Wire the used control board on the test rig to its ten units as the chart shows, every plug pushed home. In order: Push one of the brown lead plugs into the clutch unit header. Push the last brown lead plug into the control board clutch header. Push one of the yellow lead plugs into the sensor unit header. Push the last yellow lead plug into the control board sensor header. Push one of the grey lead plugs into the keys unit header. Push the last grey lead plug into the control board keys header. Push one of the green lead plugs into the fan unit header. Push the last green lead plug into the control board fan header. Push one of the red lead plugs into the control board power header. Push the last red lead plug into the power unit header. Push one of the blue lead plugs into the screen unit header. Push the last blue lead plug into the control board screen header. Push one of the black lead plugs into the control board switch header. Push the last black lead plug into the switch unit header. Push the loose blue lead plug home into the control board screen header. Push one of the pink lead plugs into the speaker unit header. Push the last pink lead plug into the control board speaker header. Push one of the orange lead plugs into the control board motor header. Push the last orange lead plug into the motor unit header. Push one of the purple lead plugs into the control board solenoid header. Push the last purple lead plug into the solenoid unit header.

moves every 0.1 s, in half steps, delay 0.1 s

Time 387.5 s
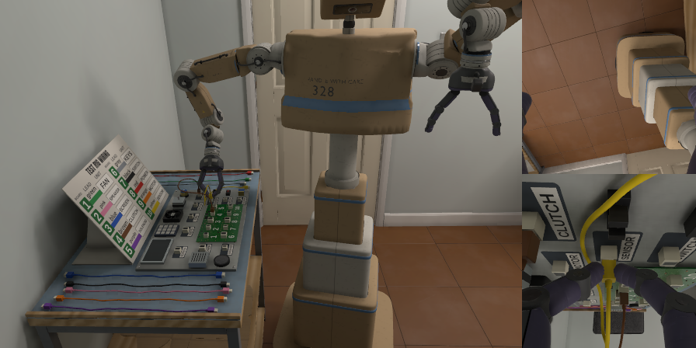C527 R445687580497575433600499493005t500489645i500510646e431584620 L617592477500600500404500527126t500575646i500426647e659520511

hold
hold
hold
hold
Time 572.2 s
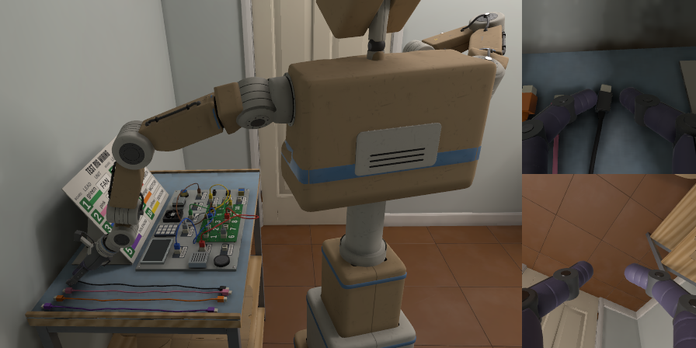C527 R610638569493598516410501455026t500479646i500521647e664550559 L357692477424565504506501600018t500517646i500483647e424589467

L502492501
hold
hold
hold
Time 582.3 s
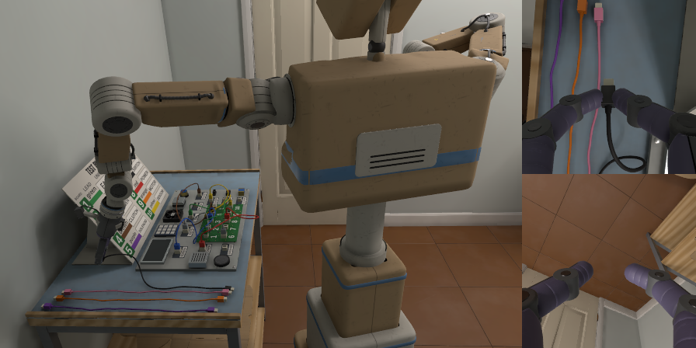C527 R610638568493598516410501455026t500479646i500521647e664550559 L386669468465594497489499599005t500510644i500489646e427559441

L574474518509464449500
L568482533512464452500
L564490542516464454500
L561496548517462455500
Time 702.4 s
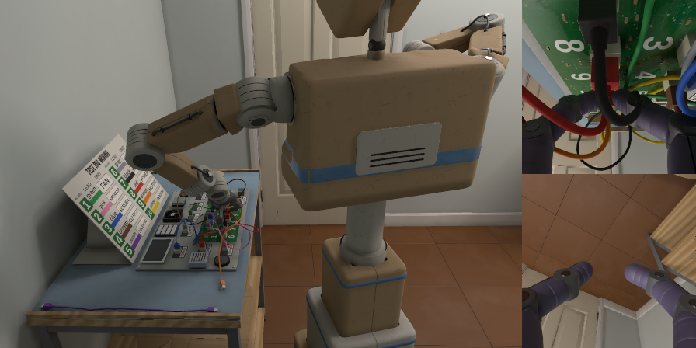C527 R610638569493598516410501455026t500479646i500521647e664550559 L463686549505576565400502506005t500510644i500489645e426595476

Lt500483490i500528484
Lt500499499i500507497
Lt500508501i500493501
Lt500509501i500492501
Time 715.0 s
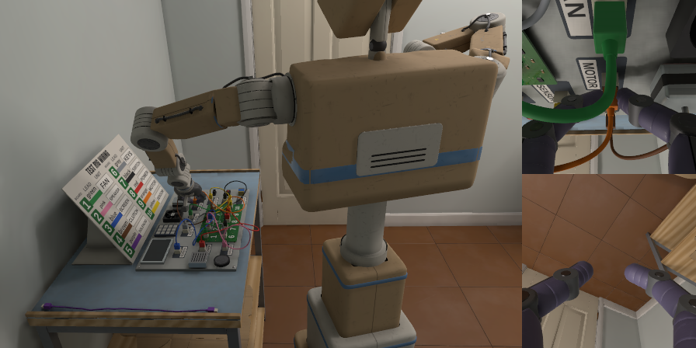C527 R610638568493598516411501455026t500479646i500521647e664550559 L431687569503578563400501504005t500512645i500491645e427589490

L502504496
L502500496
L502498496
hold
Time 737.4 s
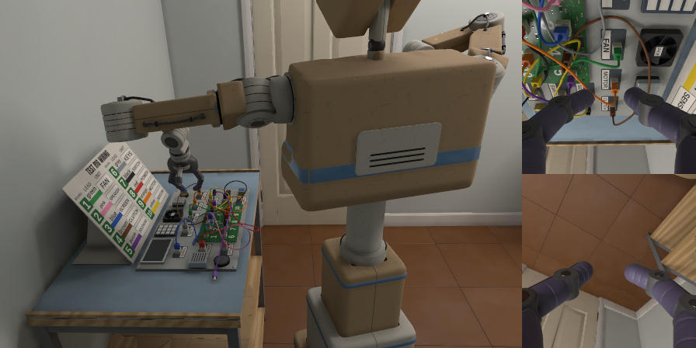C527 R610638568493598516410501455026t500479646i500521647e664549559 L433658538498594533400498498024t500521646i500480647e421574465

L474498394448490506500e498502528
L488498425462492504500e498494530
L498496450473496505500e498490528
Re500500500 L504498455479496503500e500478527
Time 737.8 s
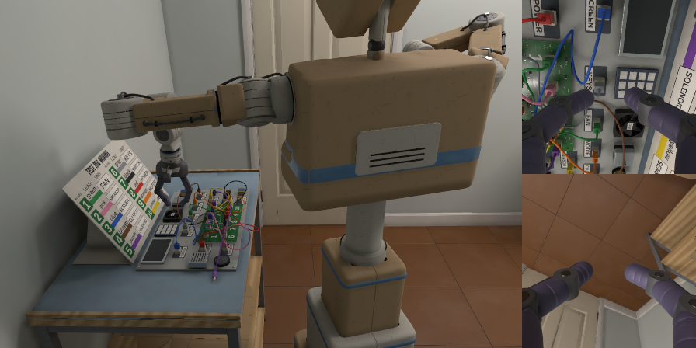C527 R610638569493598516410501455026t500479646i500521647e664549559 L427658516493600501400493494024t500521646i500480647e421572467

Re498502499 L506498456479496503500e499472524
Re498500499 L504496455480496504500e501472525
Re500500500 L512496444476494504500e502472532
Re500500500 L535498419465490503500e505468549
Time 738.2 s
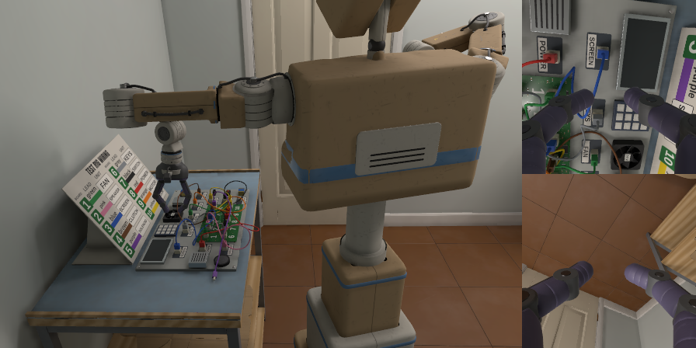C527 R610638569493598516410501455026t500479646i500521647e664549559 L427658507491599486401490492024t500521646i500480647e421568471

L554498399457486506500e508470562
L565496389457486506500e509486558
L571498390464486505500e508500546
L572498388475488506500
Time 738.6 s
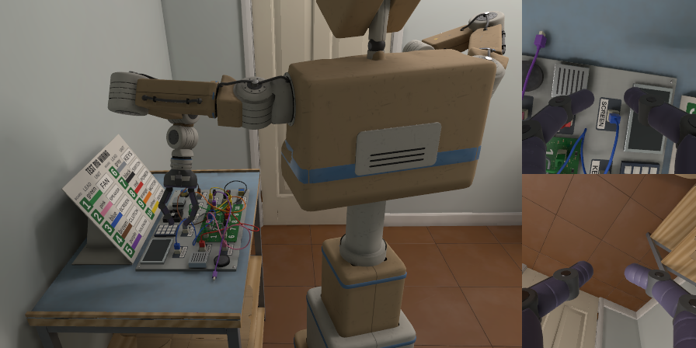C527 R610638569493598516410501455026t500479646i500521647e664549559 L437658488489591460402483488024t500521646i500480647e422563480

L571508390484490506500
L568530402493492505500
L560560423497492505500
L546590451497494505500e522592551
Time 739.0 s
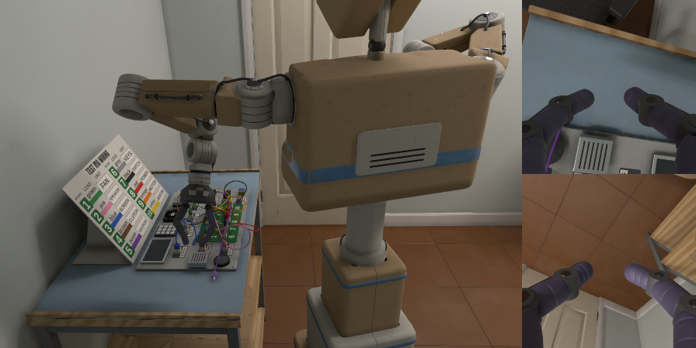C527 R610638568493598516411501455026t500479646i500521647e664549559 L450660466488585449404476483024t500521646i500480647e423568486

L533602487498494504500e526600537
L525596517501494503500e532586531
L518572540e532558531
L513540555e526528533
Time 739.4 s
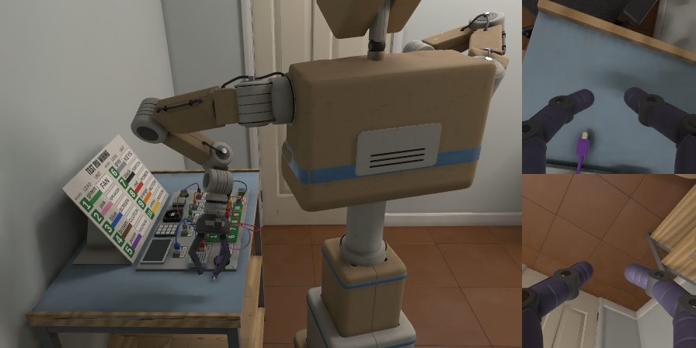C527 R610638569493598516410501455026t500479646i500521647e664549559 L458680462487583447406472480024t500521646i500480647e429586496

L508516557e518506531
L505504549e515500525
L504498533500500500500
L501496516
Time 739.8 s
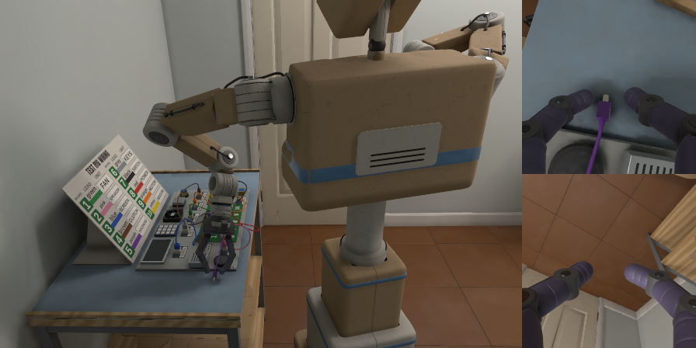C527 R610638569493598516410501455026t500479646i500521647e664549559 L460686473487584447406472479024t500521646i500480647e433590502

hold
L501498498
hold
L501500498502504492500t500497499i500504499
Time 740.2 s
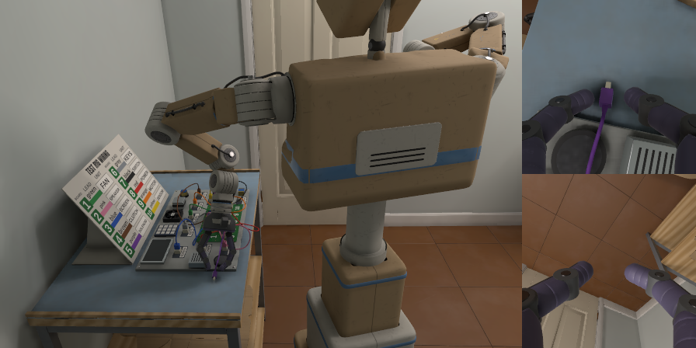C527 R610638568493598516411501455026t500479646i500521647e664549559 L460686475487584447406472479024t500521646i500480647e433590503

L496502498504514478500t500490497i500514495
L495506497507522468500t500496499i500507498
L493510496505522467500t500490496i500515494e475494450
L495512497503516475500t500504502i500494503e484502461
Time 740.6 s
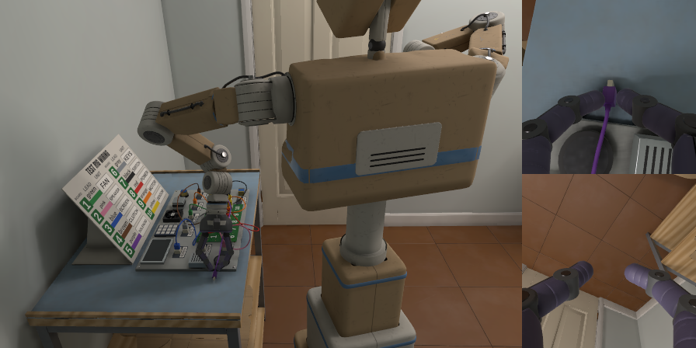C527 R610638569493598516410501455026t500479646i500521647e664549559 L459688475495587450401489489009t500514644i500489644e430588498

L498514499502508487500
L500516500
L503514499i500495501
L501508498
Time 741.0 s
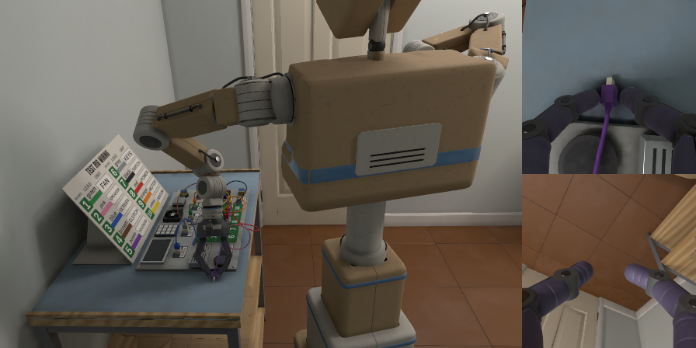C527 R610638569493598516410501455026t500479646i500521647e664549559 L458691475500587451400497495017t500518646i500484647e428589493

L501502498
hold
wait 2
Lt500495500i500505500
hold
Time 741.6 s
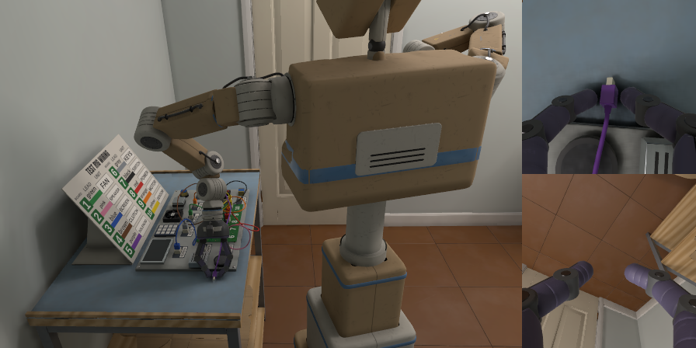C527 R610638569493598516411501455026t500479646i500521647e664549559 L458692475500587451400497494019t500518646i500482646e429590494

Lt500495500
Lt500495500i500505500
Lt500495498i500507498
Lt500484492i500524488
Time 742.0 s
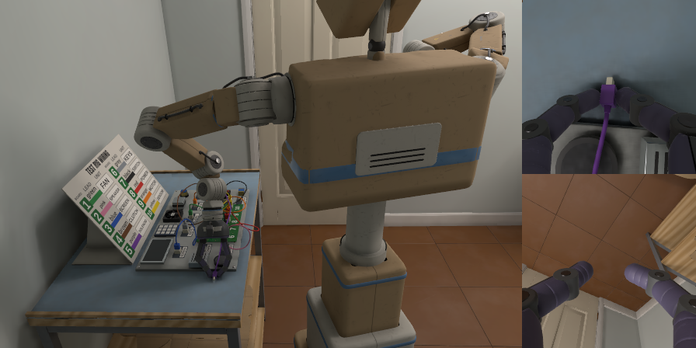C527 R610638569493598516410501455026t500479646i500521647e664549559 L458692475500587451400497494010t500513647i500486647e429590494

Lt500473484i500538475
Lt500470481i500542469
Lt500470481
Li500541471
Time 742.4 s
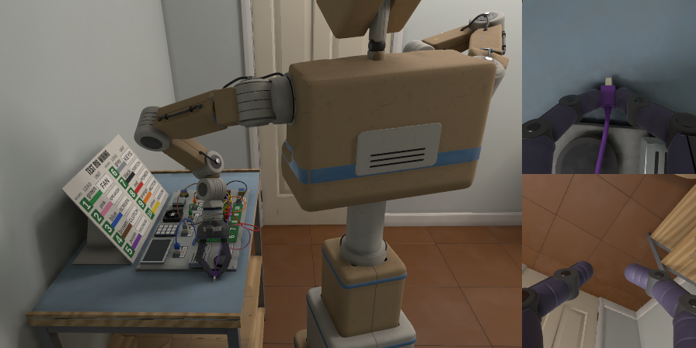C527 R610638569493598516410501455026t500479646i500521647e664549559 L458692475500587451400497494005t500511645i500489645e429590494

L503490499t500471482
L503476499
L501458498
L502444496
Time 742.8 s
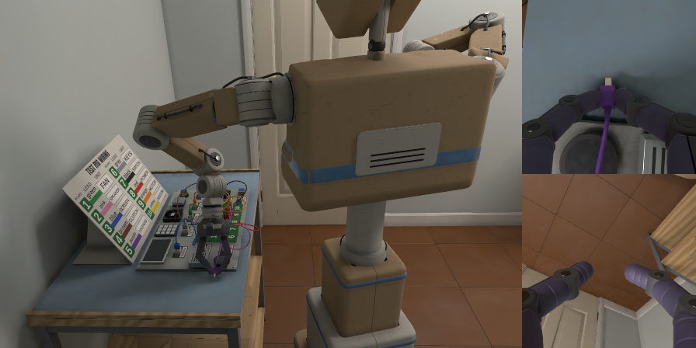C527 R610638569493598516410501455026t500479646i500521647e664549559 L459689475500587451400497494005t500510645i500489645e428589493

L501434498
L501428498
L501428498
L502436496
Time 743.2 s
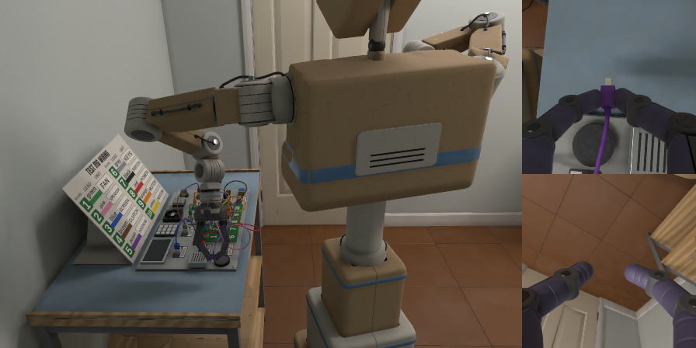C527 R610638569493598516410501455026t500479646i500521647e664549559 L458676475500588452400497494005t500510645i500489645e425582489

L502448496e495472496
L502458496e498472504
L501470498e499476506
hold
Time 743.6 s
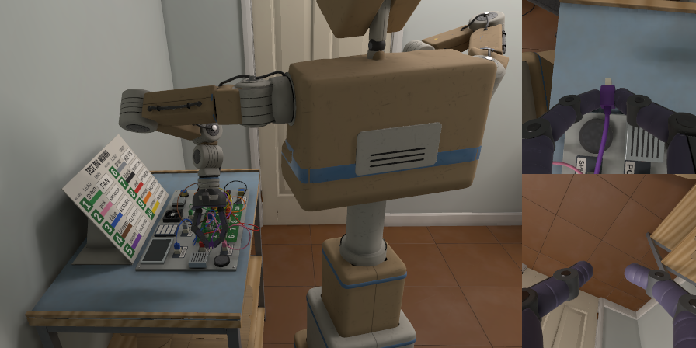C527 R610638569493598516410501455026t500479646i500521647e664549559 L458666475500587451400497494005t500510645i500489645e423575486

hold
hold
L503496499
B504499499
B511498499
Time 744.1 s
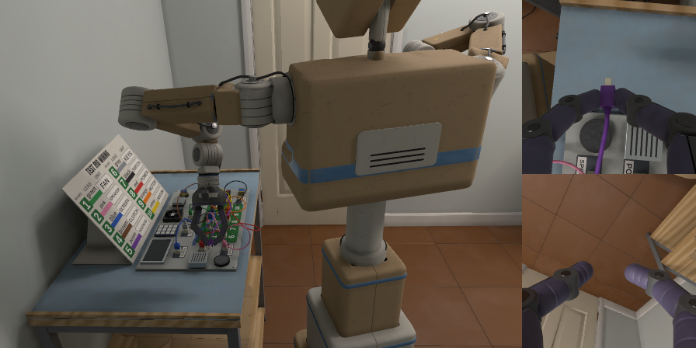C527 R610638569493598516411501455026t500479646i500521647e664549559 L458665475500587451400497494005t500510645i500489645e423574486

L502498501 B519496498
B527495496
B534493495
B539492495
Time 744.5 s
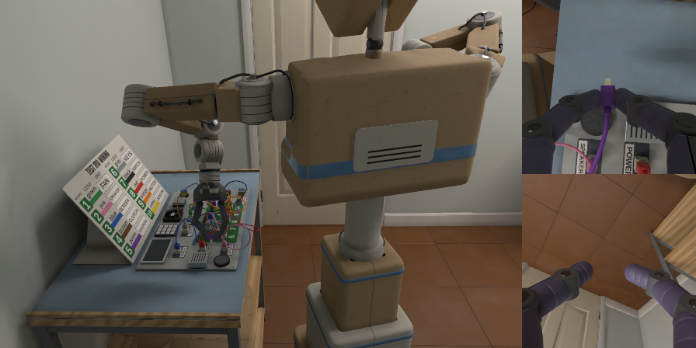C527 R610638575493598516410501456026t500479646i500521647e664549565 L458665483500587451400497495005t500510645i500489645e423574495

B542491495
B543491494
B542491494
B540492494
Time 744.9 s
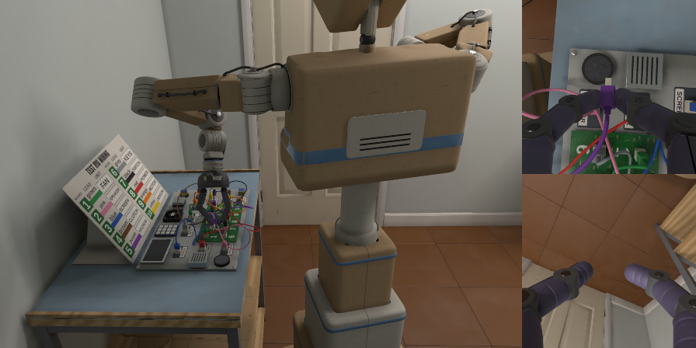C527 R612639592493598516410501457026t500479646i500521647e666549581 L459665502499587451400497497005t500510645i500489645e424574514

B536493495
B530494496
B521496498
B512498499
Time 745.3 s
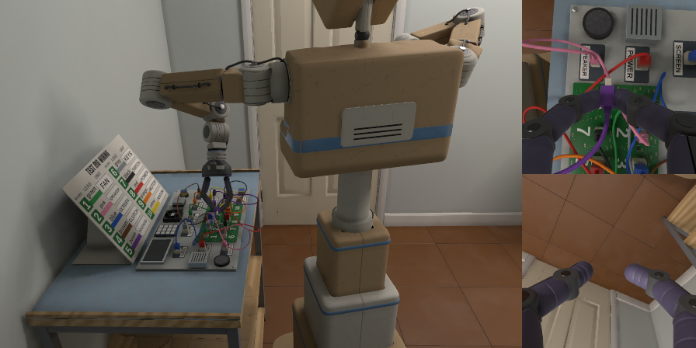C527 R614639607493598516409500459026t500479646i500521647e667549595 L459665519498587451400497498005t500510645i500489645e424574531

hold
hold
hold
hold
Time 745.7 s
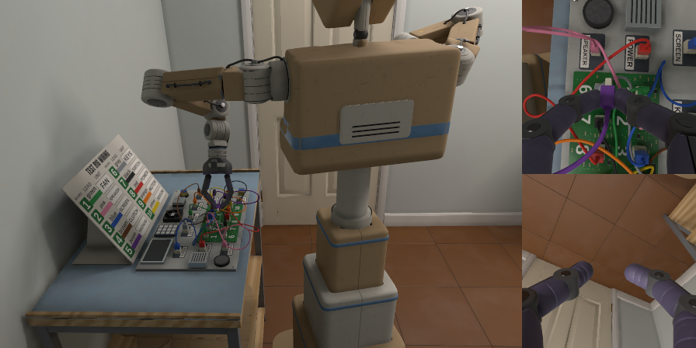C527 R614638609493598517409501459026t500479646i500521647e667549597 L459665522498587451400497498005t500510645i500489645e424574534

hold
hold
hold
hold
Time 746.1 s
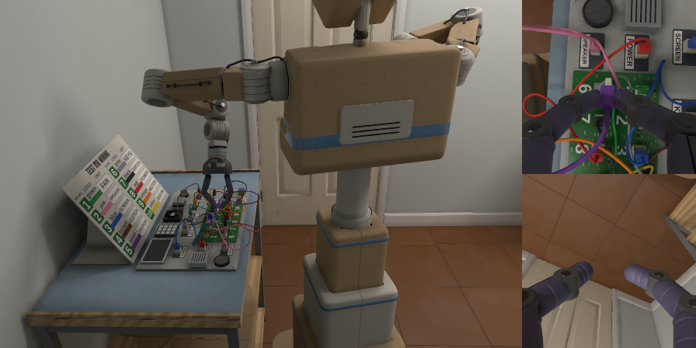C527 R614638610493598516409501459026t500479646i500521647e667549598 L459665522498587451400497498005t500510645i500489645e424574535

hold
hold
L492496516502502501500
L482496533504506500500
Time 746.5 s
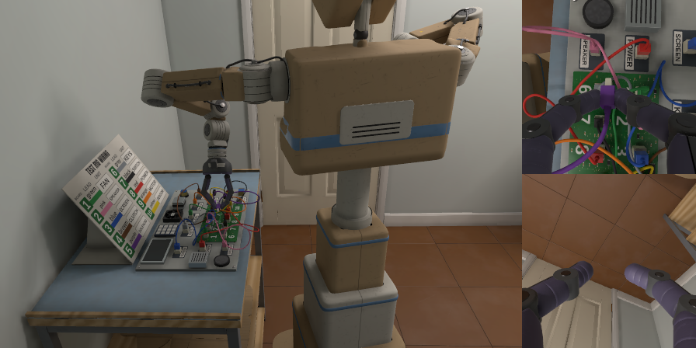C527 R614638609493598516409501459026t500479646i500521647e667549597 L459665522498587451400497498005t500510645i500489645e424574535

L469494549512518497500
L463492558521532497500
L462492559529542494500
L463494558533546492500
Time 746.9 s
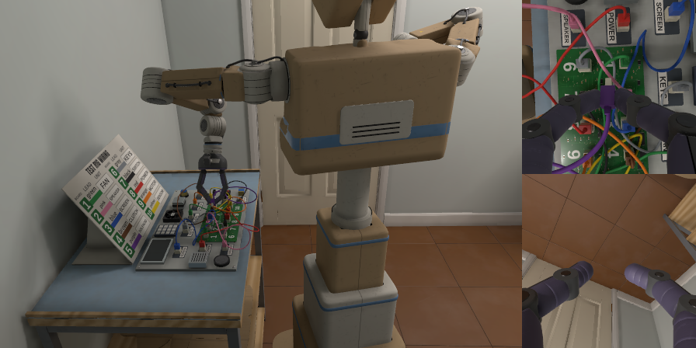C527 R614638610493598516409501459026t500479646i500521647e667549597 L453664532494591459401498511005t500510645i500489645e424572534

L466494552534548490500
L466494550533548487500
L469492549530548484500
L474494548529548481500
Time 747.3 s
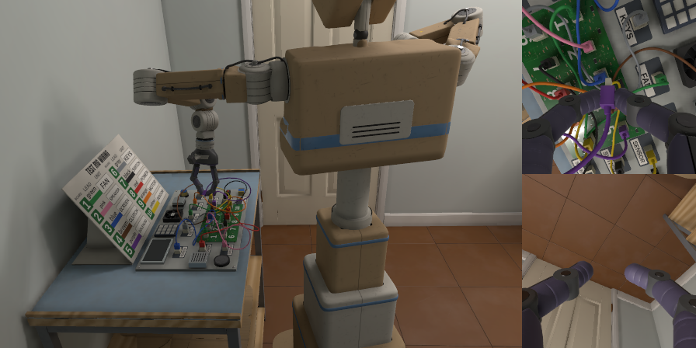C527 R614638609493598516409501459026t500479646i500521647e667549597 L445664545492598484410500543005t500510645i500489645e421570521

L483494549528548478500
L492494549525548477500
L504492551524546474500
L515494552521548470500
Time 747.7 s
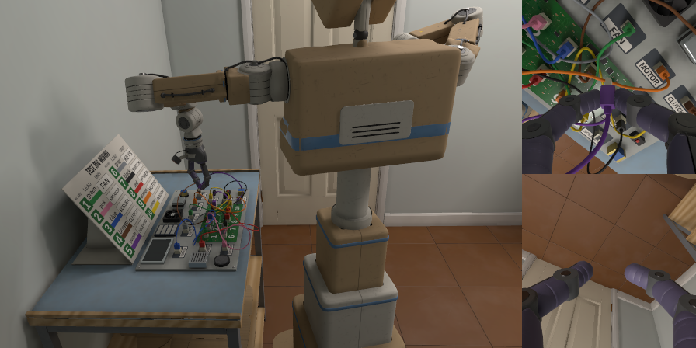C527 R614638609493598516409501459026t500479646i500521647e667549597 L441663556506600503430502571005t500510645i500489645e421571508

L523494549519548469500
L531494546515546469500
L537494547513546469500
L540494546510546467500
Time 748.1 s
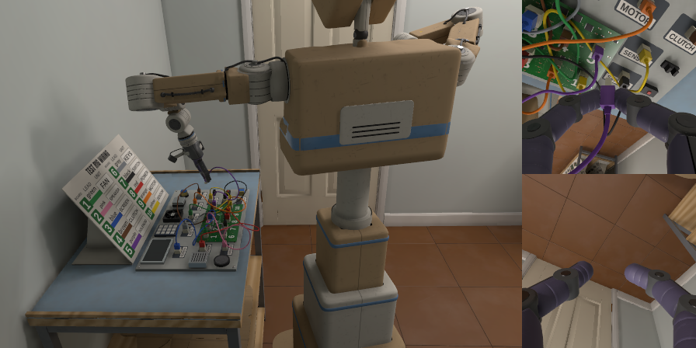C527 R614638609493598516409501459026t500479646i500521647e667549598 L446662567530595509458504591005t500510645i500489645e421571512

L548496548506546465500e511496597
L555498547503546466500
L568500542502544468500
L581510535499538470500
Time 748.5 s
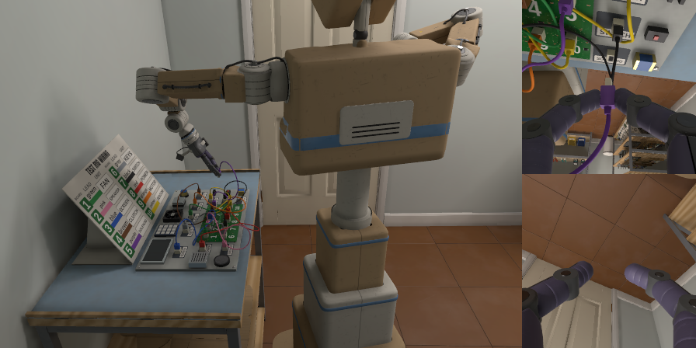C527 R614638610493598516409501459026t500479646i500521647e667549597 L457662578556583497496506600005t500510645i500489645e425571536

L574536523498524481500
L549560508
L525566490
L509558478
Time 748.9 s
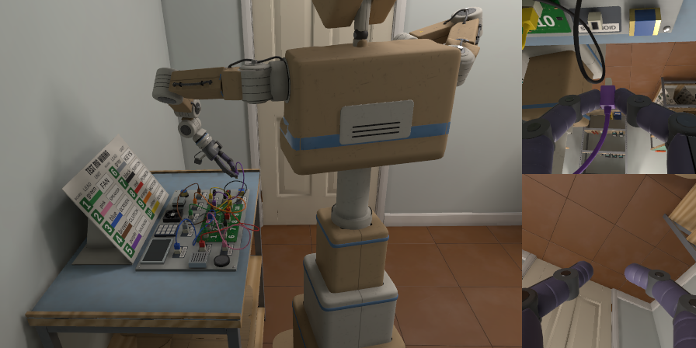C527 R614639610493598516409501459026t500479646i500521647e667549597 L470669582564576487512507599005t500510645i500489645e430577547

L500544473
L499528475
L499512484
hold
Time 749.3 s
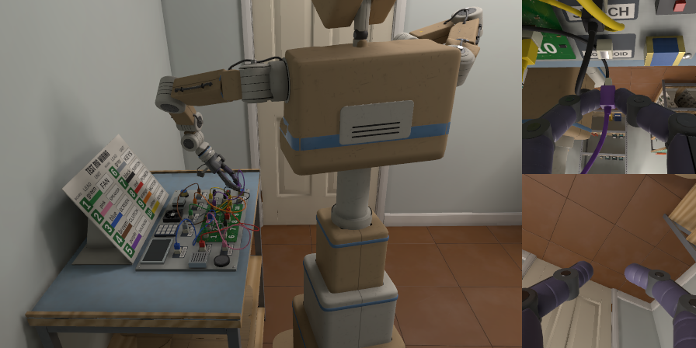C527 R614638609493598516409501459026t500479646i500521647e667549597 L471679578564576487511507599005t500510645i500489645e430583547

hold
hold
hold
hold
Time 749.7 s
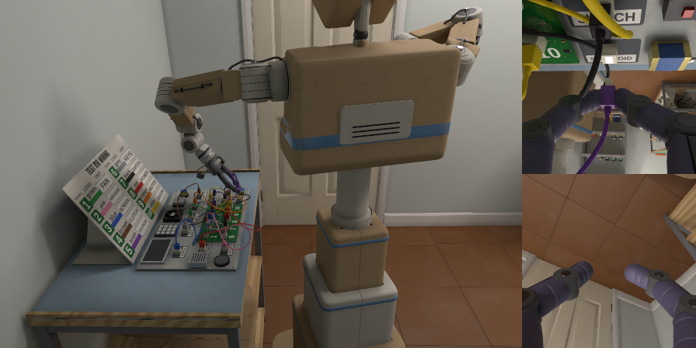C527 R614638610493598516409501459026t500479646i500521647e667549597 L471680577564576488511506599005t500510645i500489645e430583546

hold
hold
hold
hold
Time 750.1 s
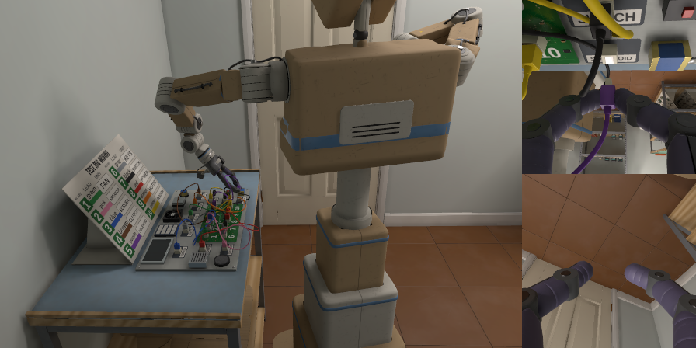C527 R614638610493598516409501459026t500479646i500521647e667549597 L471680577564576488511506599005t500510645i500489645e430583546

hold
hold
hold
hold
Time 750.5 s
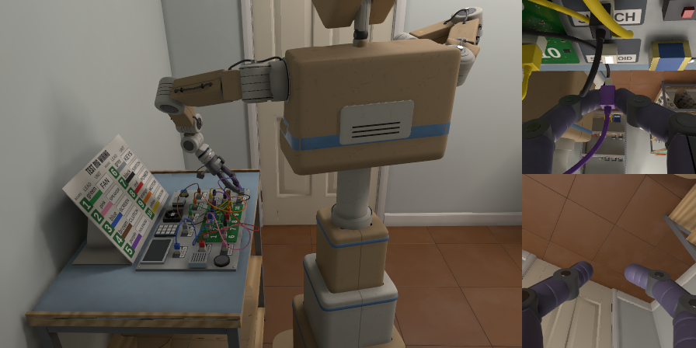C527 R614638610493598516409501459026t500479646i500521647e667549597 L471680577564576488511506599005t500510645i500489645e430583546

hold
hold
hold
hold
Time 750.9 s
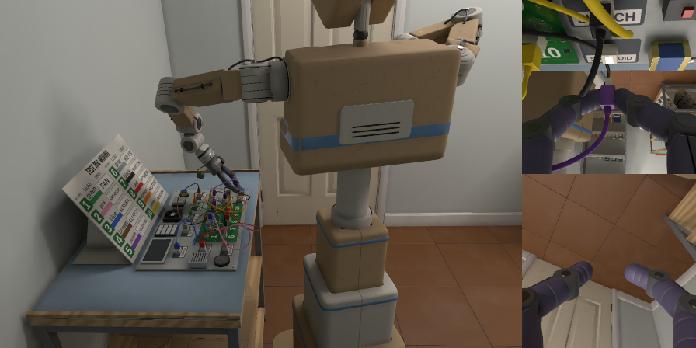C527 R614638610493598516409501459026t500479646i500521647e667549597 L471680577564576488511506599005t500510645i500489645e430583546

hold
hold
hold
hold
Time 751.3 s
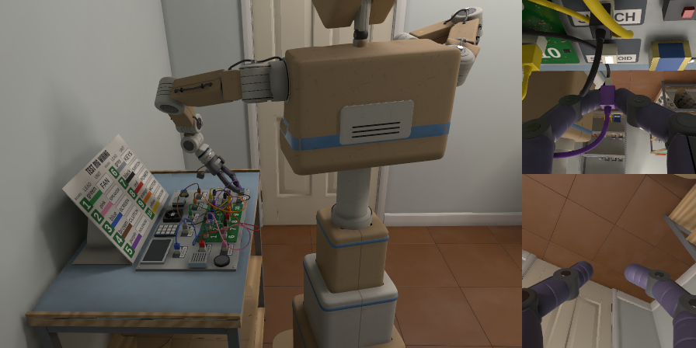C527 R614638610493598516409501459026t500479646i500521647e667549597 L471680577564576488511506599005t500510645i500489645e430583546

hold
hold
hold
hold
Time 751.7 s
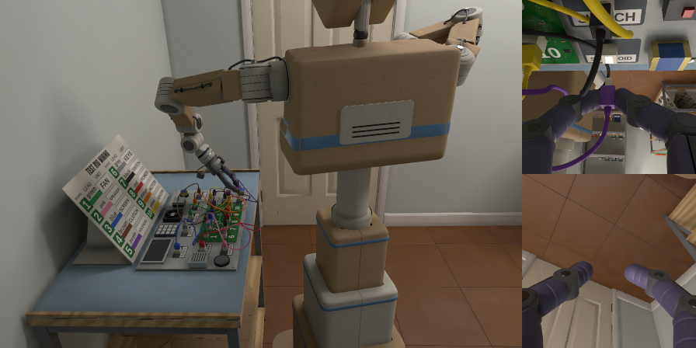C527 R614638610493598516409501459026t500479646i500521647e667549597 L471680577564576488511506599005t500510645i500489645e430583546

hold
hold
hold
hold
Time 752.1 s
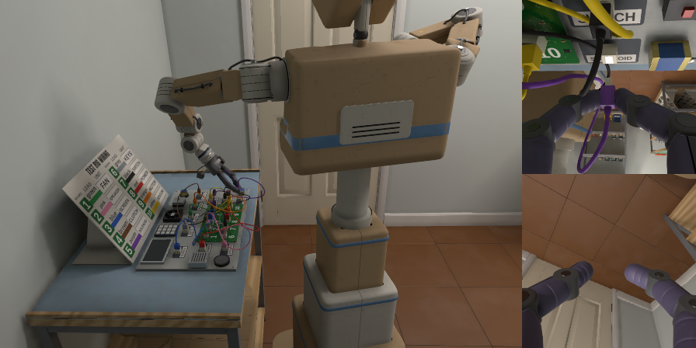C527 R614638610493598516409501459026t500479646i500521647e667549597 L471680577564576488511506599005t500510645i500489645e430583546

L502498496
L502502496501502498500
L501506498
L501508498499504497500
L501508498
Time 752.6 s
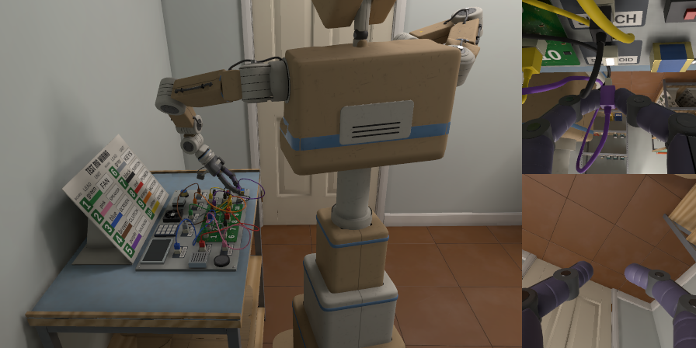C527 R614638609493598516409501459026t500479646i500521647e667549597 L471681577565575487512506599005t500510645i500489645e431584547

L501510498501504498500
L502510496
L504510497500502500500
L503508499
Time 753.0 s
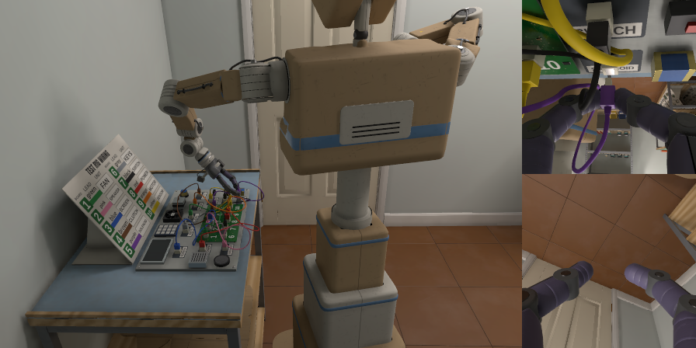C527 R614638610493598516409501459026t500479646i500521647e667549597 L470683577565574486515506599005t500510645i500489645e432586549

L501508498
L502508496
L504510497
L504512497
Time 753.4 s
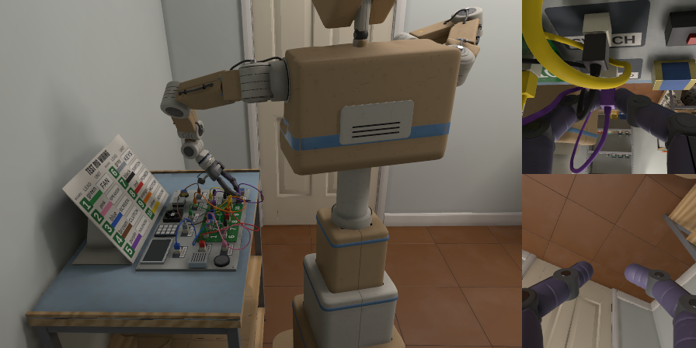C527 R614638610493598516409501459026t500479646i500521647e667549597 L471686577565574485515506599005t500510645i500489645e433587550

L504514495
L504516495
L502518496
L502514496
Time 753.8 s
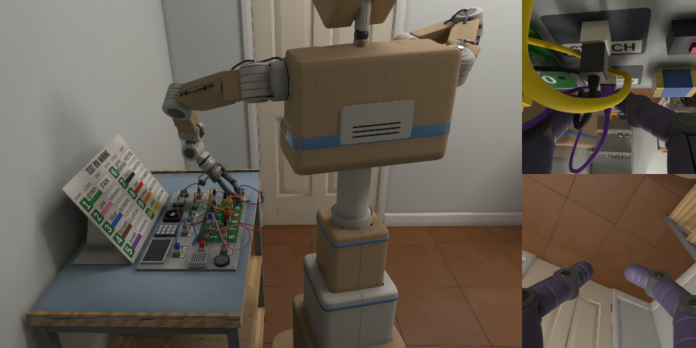C527 R614638609493598516409501459026t500479646i500521647e667549597 L471688577565574485515506599005t500510645i500489645e434589551

L503516495
hold
L501510494
L501504494
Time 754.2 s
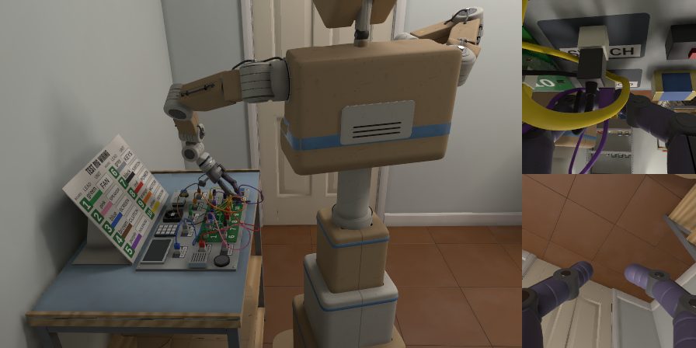C527 R614638609493598516409500459026t500479646i500521647e667549598 L471688577566574485515506599005t500509644i500488645e435589551

L500500496
L500498496
L500498496
hold
